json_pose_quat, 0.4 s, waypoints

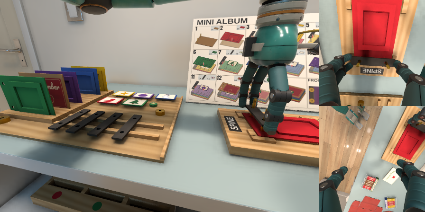R 422 -194 1030, 0 0 -100, 75 66 0, 114, tips 0 -66 145, 12 65 147, -12 65 147. L 510 11 910, 1 -2 -100, -96 -29 -1, 95, tips 0 59 146, 12 -54 147, -12 -52 147. Base. Head 30 21. Camera 185 46 1020, 81 47 -36, 50 -87 0
{"right": {"position": [0.422, -0.194, 1.030], "rotation": [0.002, 0.413, 0.911, -0.002], "gripper": 0.114, "thumb": [0.000, -0.066, 0.145], "index": [0.012, 0.065, 0.147], "middle": [-0.012, 0.065, 0.147]}, "left": {"position": [0.510, 0.011, 0.910], "rotation": [0.006, 0.802, -0.597, 0.013], "gripper": 0.095, "thumb": [0.000, 0.059, 0.146], "index": [0.012, -0.054, 0.147], "middle": [-0.012, -0.052, 0.147]}, "base": [0.000, 0.000, 0.000], "head": [0.523, 0.365]}

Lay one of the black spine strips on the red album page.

{"right": {"index": [0.012, 0.066, 0.147]}, "left": {"position": [0.510, 0.011, 0.899], "rotation": [0.006, 0.802, -0.597, 0.014], "gripper": 0.080, "thumb": [0.000, 0.049, 0.147], "index": [0.012, -0.045, 0.147], "middle": [-0.012, -0.045, 0.147]}, "head": [0.524, 0.364]}
